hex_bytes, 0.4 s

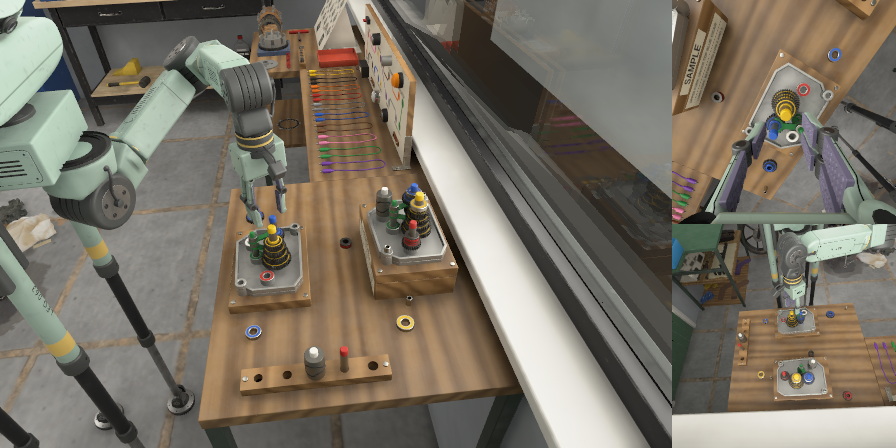R -151 528 675, 1 100 0, -83 0 -56, 45. Base. Camera 708, -2 65 76, 100 3 0

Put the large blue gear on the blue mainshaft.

4F375F9357F07F4A1A97E800800800
